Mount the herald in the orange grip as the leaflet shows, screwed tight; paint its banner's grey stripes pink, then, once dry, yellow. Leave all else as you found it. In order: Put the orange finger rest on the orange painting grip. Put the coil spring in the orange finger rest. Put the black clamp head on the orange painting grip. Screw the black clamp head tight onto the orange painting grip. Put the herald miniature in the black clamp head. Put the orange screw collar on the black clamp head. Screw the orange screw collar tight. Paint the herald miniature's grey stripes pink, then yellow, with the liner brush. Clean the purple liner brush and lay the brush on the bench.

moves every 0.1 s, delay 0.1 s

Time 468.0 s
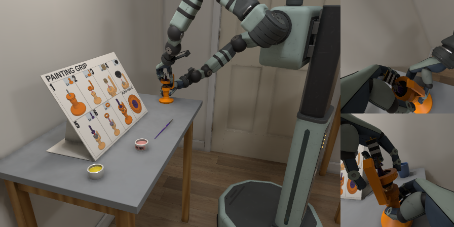C523 R495602555466541416407495536025t513521605i517558605m504557605r490556602e592548601 L494585554511599511574499433059t513497605i520425606m506425606r492467554e535477518

L500500500
hold
hold
hold
L500500501500501500500t500499500i500501500m499502500
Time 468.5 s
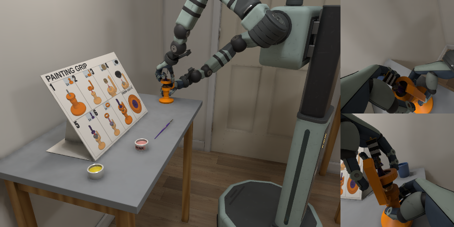C523 R495602555466541416407495536025t513521605i517559605m504557605r490556602e592548601 L494584554509599513583500444059t513497605i520425606m506425606r492466555e538476520

L500500502t500496500i500504500m499505500
L500500501500502500500
L500500501500503500500t500496500i500504500m500505500
L500499500500503500500t500501500i500504500m500505500
L500499500500507500500i500504500m500505500
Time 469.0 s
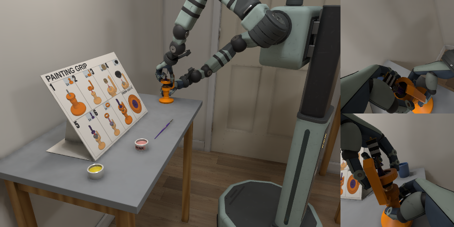C523 R495602555466541416407495536025t513521605i517559605m504557605r490556602e592548601 L494585555509599513581500441052t513494605i520429606m505430606r492466555e537476520

L501499501500525500500i500505500m500501500
L501500501501545500500i500499500m500501499
L500500501501557500500t500494500i500501500m500503499
L500499500501561500500t500488500i500503500m500506499r500500498
L501499500501561500500t500485499i500506499m500507498
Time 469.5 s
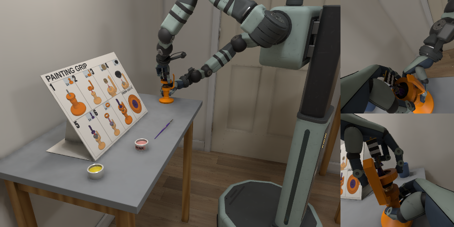C523 R495602555466541416407495536025t513521605i517558605m504557605r490556602e592548601 L494585556515599504528499404051t513495605i520431606m505432605r492466555e528482513

L502499501502559500500t500487499r500500497
L503499500501552500500t500487499i499508499m500508498
L503499500501544500500r500500498
L503500499500539500500r500500498
L501499498500528501500i500507499m501507499r500500498
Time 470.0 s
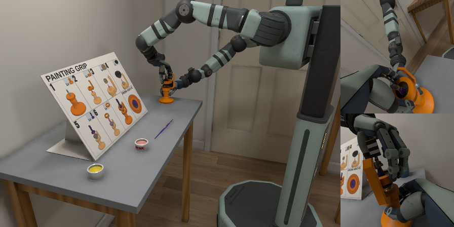C523 R495602555466541416407495536025t513521605i517558605m504557605r490556602e592548601 L495585556513599491439501421049t513494605i519432605m504433605r492466552e517505509

L500499498500513501500
L501499498r500500498
hold
L502499499500500500500
Lr500499498
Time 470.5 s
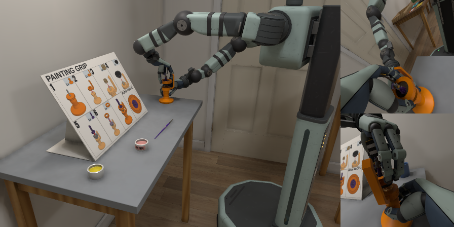C523 R495602555466541416407495536025t513521605i517558605m504557605r490556602e592548601 L494585556510599488425500434049t513493605i520431605m505432605r492466549e515516508

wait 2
Ri501492498m499497499
Lt500493500i499504500m500505499
L501499499499498500500t500499500i500501500m500501500
L501499499499497500500t500501500i500499500m500499500
L502499499500495500500
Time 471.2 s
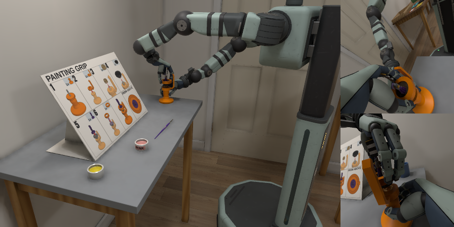C523 R495602555466541416407495536025t513521605i519559605m503557605r490556602e592548601 L494585556511599488425500434050t513493605i520430605m505431606r492465547e515516508

L503499500500488500500t500501500i500499500m500499500e502481502
L503499501499474499500t500502500
L502498501499462500500t500505500i500496500m500496500
L501498500500453500500
L500499499499445501500t501504500m500497500e519451504
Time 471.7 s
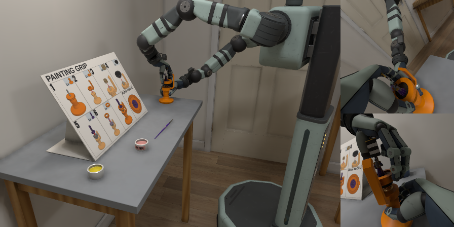C523 R495602555466541416407495536025t513521605i519558605m503557605r490556602e592548601 L495585556515599493459500409057t513497605i520427605m505428606r492465547e518503510

L500500499499441500500t501500500m500498500r500501503
L501499498499439500500t500498500i500499500r500501505
L502499498499440500500r500500506
L502500499498442501500r500500505
L502500500499452501500
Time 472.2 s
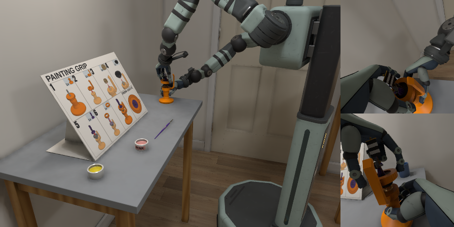C523 R495602555466541416407495536025t513521605i519559605m503557605r490556602e592548601 L494585555514599509559499419060t513498605i520425605m505425606r492466553e530480513

L501499501500473501500r500500502
hold
hold
hold
Lt500498500i500504500m500503500
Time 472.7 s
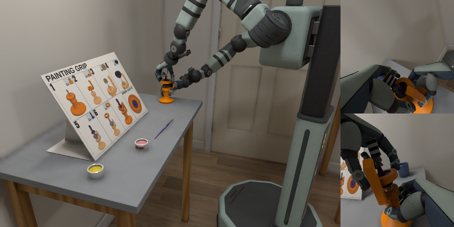C523 R495602555466541416407495536025t513521605i519559605m503557605r490556602e592548601 L494585555509599513583500444060t513497605i520425605m505425606r492466555e538476519

L502500500500501500500t500495500i500506500m500505500
L501500500500502500500
L501500500500502500500t500495500i500505500m500505500
L501499500500503500500t499500500i500505500m500505500
L501499500500507500500i499500500m500501499
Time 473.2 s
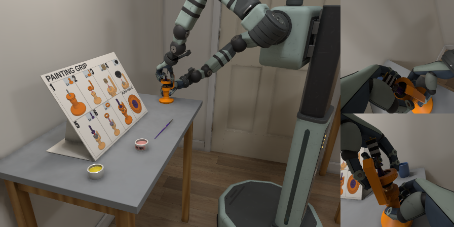C523 R495602555466541416407495536025t513521605i519559605m503557605r490556602e592548601 L494585555509599513581500442051t513494605i520431605m505430606r492466555e537476519

L500500501500525500500t500495500i499502500m500502499
L500500501500545500500t500488500i499504500m500504499r500500498
L500499501501557500500t501485499i500507500m500506499
L500498501502561500500t500486499i500506500r500500497
L500499501502562500500m500506499
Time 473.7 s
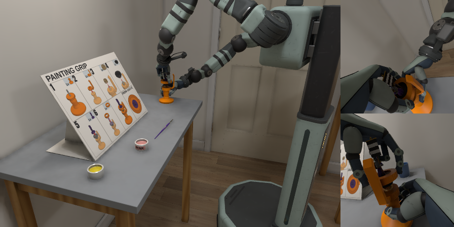C523 R495602555466541416407495536025t513521605i519559605m503557605r490556602e592548601 L495585555515599504529499404049t514493605i520432605m505431605r492466554e528482513

L501499501502560500500t499486499r500500498
L502499501501554500500i499506499r500500498
L502499501501546500500r500500498
L502499501501541501500
L501499499501528501500r500500498
